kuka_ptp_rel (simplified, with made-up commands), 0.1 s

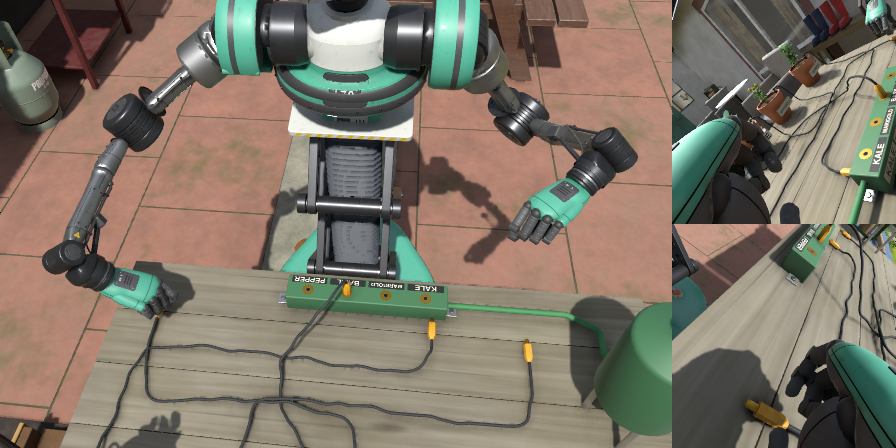R joints 40 53 -30 68 -84 91 89, 503 -368 31, -6 1 -100, -1 100 1, 18, tips 17 24 107, 17 69 108, 6 44 74, -10 40 66, -22 39 60. L joints -10 30 45 123 94 -87 -49, 402 347 196, 28 -30 -91, -60 68 -41, 18, tips 17 -24 106, 17 -70 108, 6 -43 74, -10 -40 66, -21 -39 60. Torso joints 281. Base. Camera 1066 112 1035, -62 -10 -78, -11 99 -4

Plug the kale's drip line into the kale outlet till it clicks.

R: PTP_REL {A1 0.02, A2 -0.12, A3 -0.04, A4 -0.14, A5 -0.09, A6 -0.04, A7 -0.04}
R: GRIP(18.1)
L: PTP_REL {A1 0.02, A2 0.02, A3 -0.03, A4 -0.05, A5 -0.01, A6 0.01, A7 -0.01}
L: GRIP(17.9)
